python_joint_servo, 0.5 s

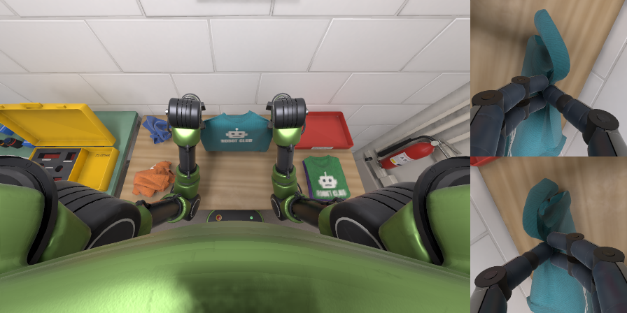R joints -17 8 143 -21 -100 -164, 479 -150 313, 24 0 -97, -95 20 -24, 0, tips 0 -5 144, 12 7 146, -12 8 146. L joints -19 8 143 -23 -100 -163, 477 144 313, 24 0 -97, 95 21 23, 0, tips 0 3 145, 12 -9 146, -12 -9 146. Torso joints 657. Base. Head 0 66. Camera 93 0 839, 40 0 -91, 0 -100 0
right.servo_j([-0.299, 0.138, 2.498, -0.372, -1.737, -2.860])
right.gripper.move(0.000)
right.move_thumb(0.000, -0.005, 0.144)
right.move_index(0.012, 0.007, 0.146)
right.move_middle(-0.012, 0.008, 0.146)
left.servo_j([-0.327, 0.141, 2.493, -0.403, -1.745, -2.842])
left.gripper.move(0.000)
left.move_thumb(0.000, 0.003, 0.145)
left.move_index(0.012, -0.009, 0.146)
left.move_middle(-0.012, -0.009, 0.146)
torso.move(0.657)
base.move(0.000, 0.000, 0.000)
head.move(0.001, 1.153)

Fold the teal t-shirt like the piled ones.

right.servo_j([-0.354, -0.125, 2.552, -0.390, -1.638, -2.762])
right.move_thumb(0.000, 0.025, 0.124)
right.move_index(0.012, -0.015, 0.133)
right.move_middle(-0.012, -0.016, 0.133)
left.servo_j([-0.385, -0.118, 2.546, -0.420, -1.654, -2.738])
left.move_thumb(0.000, -0.028, 0.123)
left.move_index(0.012, 0.015, 0.133)
left.move_middle(-0.012, 0.016, 0.133)
